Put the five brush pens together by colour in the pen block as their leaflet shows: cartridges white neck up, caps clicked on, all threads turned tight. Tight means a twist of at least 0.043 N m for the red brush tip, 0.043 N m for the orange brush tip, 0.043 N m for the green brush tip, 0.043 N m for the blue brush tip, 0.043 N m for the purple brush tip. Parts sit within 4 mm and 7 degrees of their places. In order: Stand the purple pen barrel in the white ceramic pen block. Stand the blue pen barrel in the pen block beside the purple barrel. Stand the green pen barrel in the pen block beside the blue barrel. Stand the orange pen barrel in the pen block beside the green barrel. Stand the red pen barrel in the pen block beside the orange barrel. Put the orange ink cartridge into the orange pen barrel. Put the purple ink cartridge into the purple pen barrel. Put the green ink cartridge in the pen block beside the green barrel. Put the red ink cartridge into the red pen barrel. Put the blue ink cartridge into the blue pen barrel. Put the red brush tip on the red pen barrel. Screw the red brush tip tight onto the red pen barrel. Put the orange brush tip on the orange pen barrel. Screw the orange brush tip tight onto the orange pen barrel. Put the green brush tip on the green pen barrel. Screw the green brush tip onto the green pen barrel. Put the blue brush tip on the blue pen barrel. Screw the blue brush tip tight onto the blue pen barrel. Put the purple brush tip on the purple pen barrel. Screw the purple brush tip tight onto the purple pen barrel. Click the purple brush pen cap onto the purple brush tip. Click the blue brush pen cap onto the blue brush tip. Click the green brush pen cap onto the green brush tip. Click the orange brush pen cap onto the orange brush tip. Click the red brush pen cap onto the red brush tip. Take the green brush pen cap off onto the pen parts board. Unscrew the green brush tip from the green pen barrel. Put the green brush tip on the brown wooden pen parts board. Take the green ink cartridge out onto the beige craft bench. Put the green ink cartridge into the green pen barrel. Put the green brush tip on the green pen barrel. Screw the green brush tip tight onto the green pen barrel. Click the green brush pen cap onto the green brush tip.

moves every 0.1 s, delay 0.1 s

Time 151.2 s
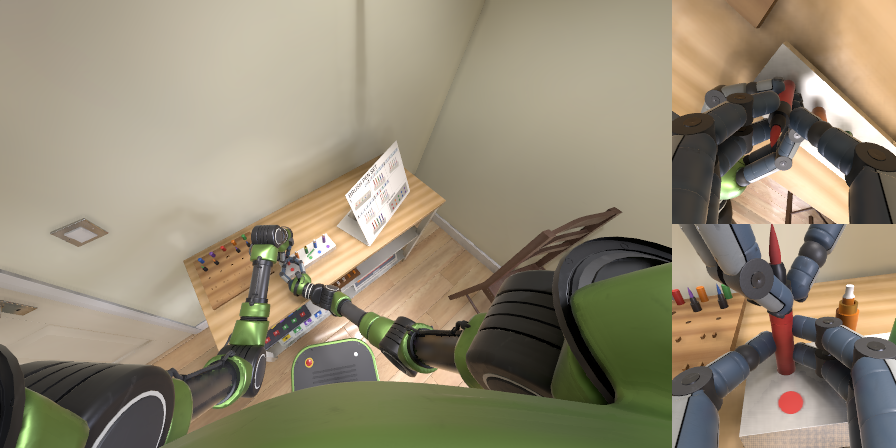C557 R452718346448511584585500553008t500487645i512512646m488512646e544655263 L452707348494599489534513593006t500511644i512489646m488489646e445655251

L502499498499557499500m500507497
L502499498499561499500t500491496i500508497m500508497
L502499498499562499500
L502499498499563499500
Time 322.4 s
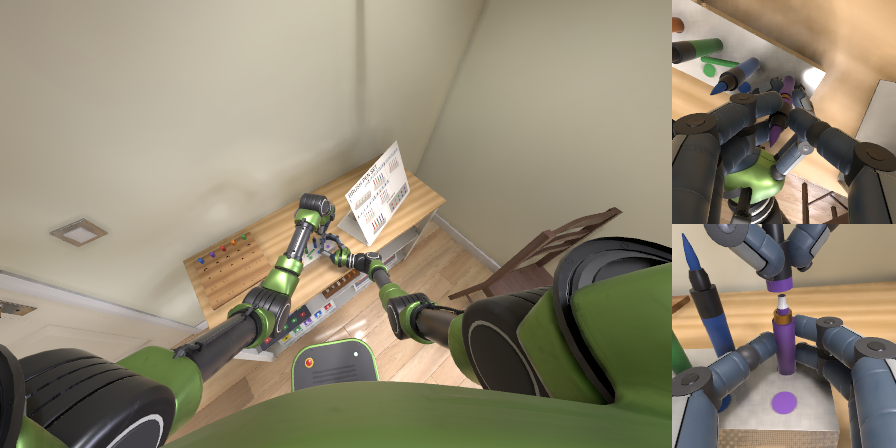C557 R489718372436510576576500564008t500488644i512513646m488513646e549652280 L489702374492599492554511583003t500511644i512490646m488490646e458645281

L502501498499499502500
L503503497499499504500
L503505497499499504500
L502506498
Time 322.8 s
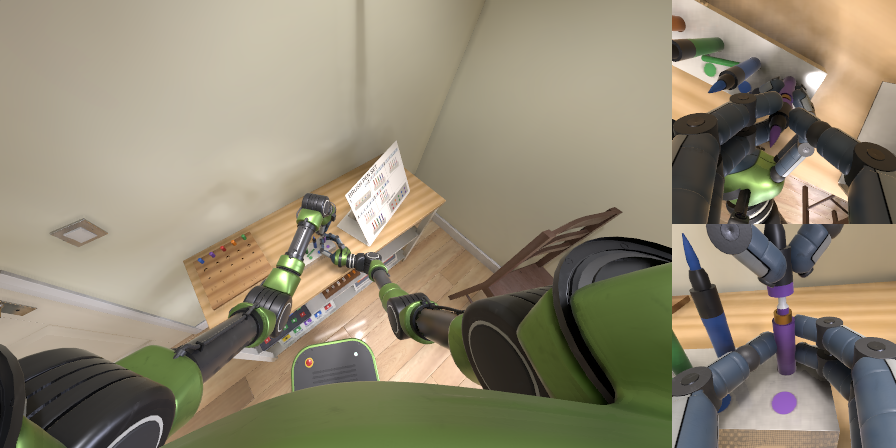C557 R489718372436510576576500564008t500488644i512513646m488513646e549652280 L489703374489599492553513584003t500511644i512490646m488490646e459644281

L501506499500500501500
L500505499500502500500
L500504499500508500500
Rt500521490i500480490 L500502498500517500500
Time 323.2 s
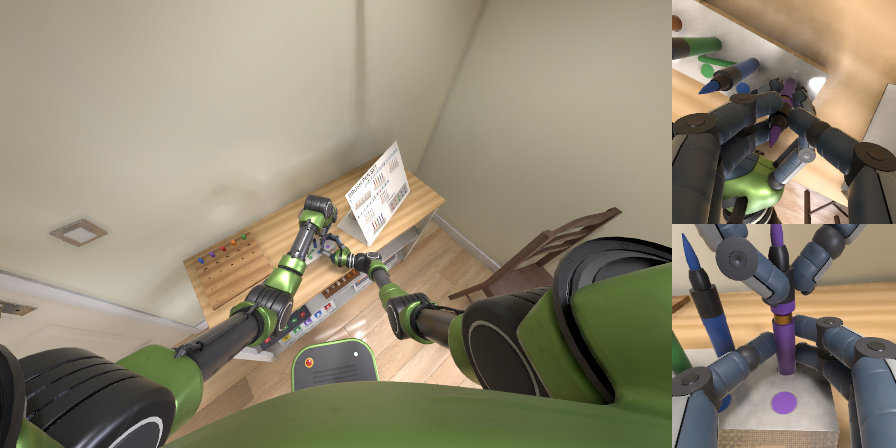C557 R489718372436510576576500565008t500488644i512513646m488513646e549652280 L490705374488599491554514583003t500511644i512490646m488490646e460644282

L500502498499530501500
L501502497498542501500
L501501497498548501500
L501500498498550500500
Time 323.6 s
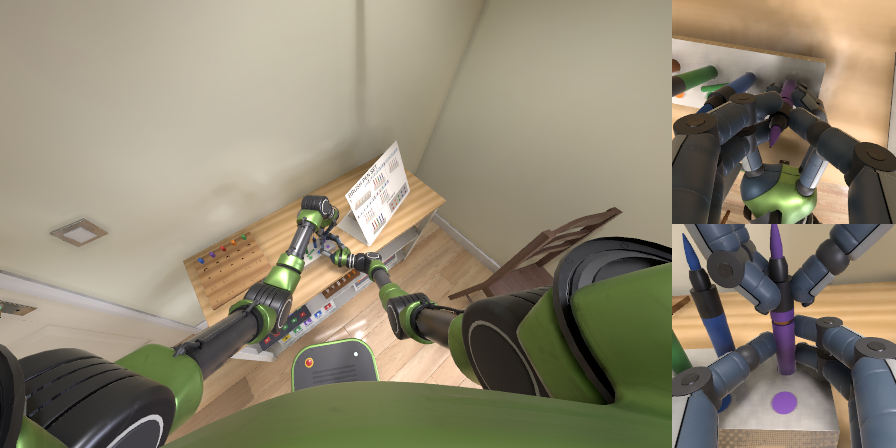C557 R489718372436510576576500565008t500488644i512512646m488513646e549652280 L490706373484599495582516555003t500511644i512490646m488491646e459643283

L500500497498551500500
L500500497497551500500
L500500497497551501500
L499500497497551501500
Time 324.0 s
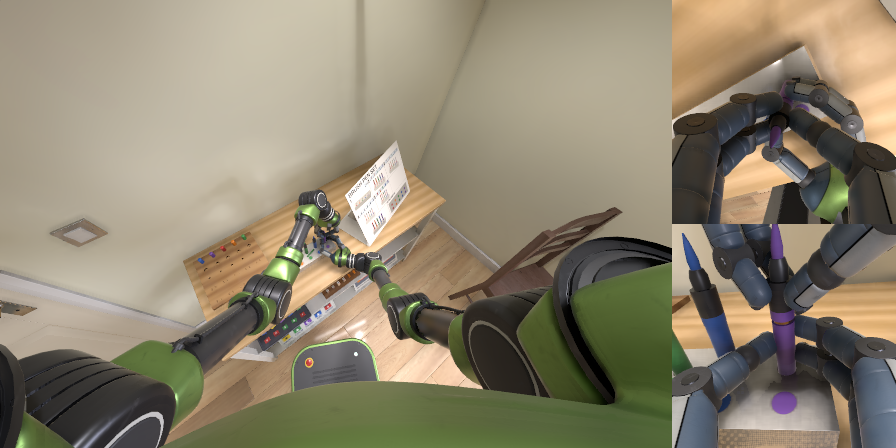C557 R489718372436510576576500564008t500488644i512512646m488513646e549652280 L490707373483598504598518495003t500511644i512490646m488491646e459641288

L499500497498551500500
L499499497498551500500
L499499498497550501500
L499499498497549501500
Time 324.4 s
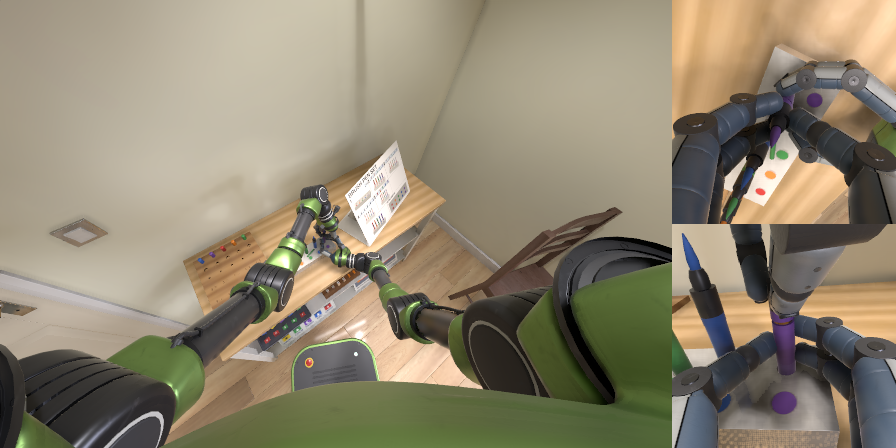C557 R489718372436510576576500564008t500488644i512512646m488513646e549652280 L490707372487598512575518436003t500511644i512491646m488491646e460636294

L499499498498541501500
L499499498498530501500
L499499498499517501500
hold
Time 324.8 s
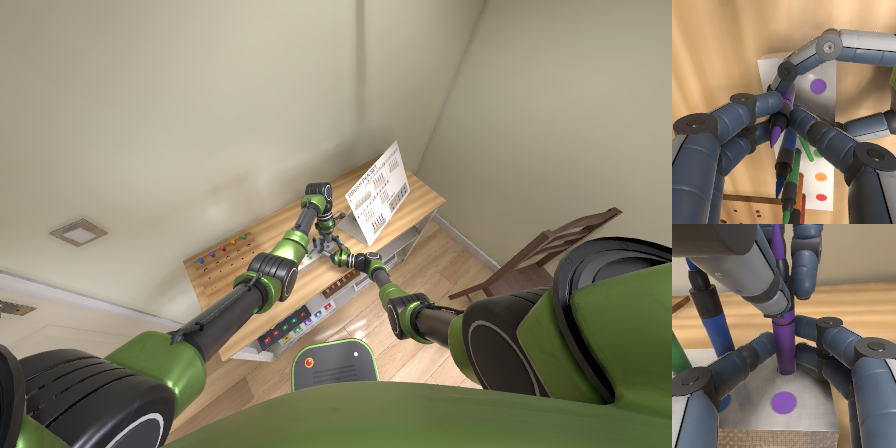C557 R489718372436510576576500564008t500488644i512513646m488513646e549652280 L489707372492599514537516408003t500511644i512491646m488491646e463632298

L500499499500502500500
hold
hold
L499499499499498500500t500493498i500507498m500507498
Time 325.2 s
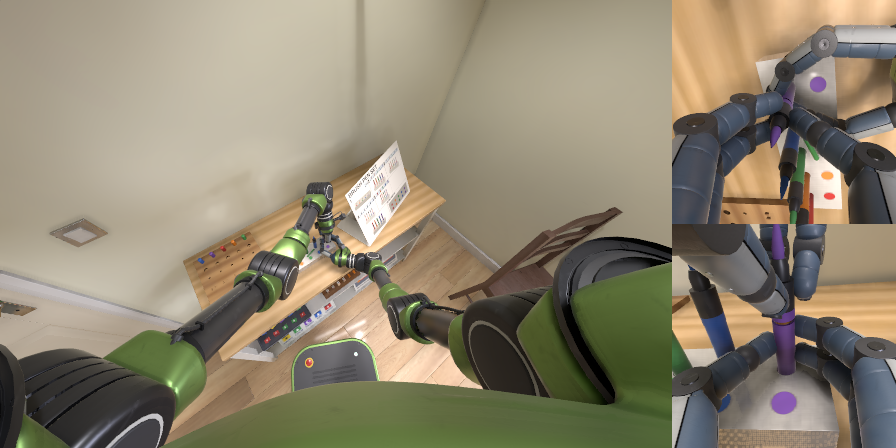C557 R489718372436510576576500564008t500488644i512513646m488513646e549652279 L489707372492599514533516407003t500511644i512491646m488491646e463631299

L499498500499496501500t500498499i500502499m500502499
L499498500499494501500t500501500i500499500m500499500
L500499500500490500500t500502500i500498500m500498500
L500499500501472500500t500502500i500497500m500497500
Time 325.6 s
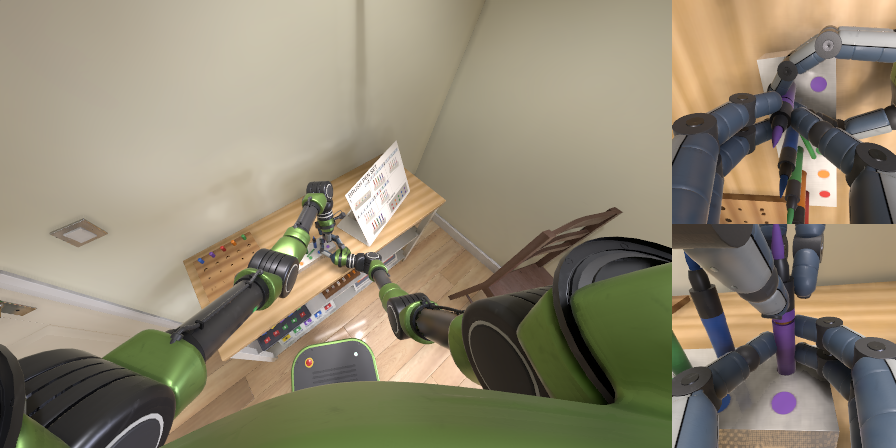C557 R489718372436510576576500565008t500488644i512513646m488513646e549652280 L489706372491599512538515409006t500513645i512490646m488490646e464630300

L500499500503452499500t500503500i500495500m500496500
Rt500520490i500479489m500480490 L500499500503438499500t500505500i500493500m500493500
L501499499503433498500t500506500
L501499499503432498500
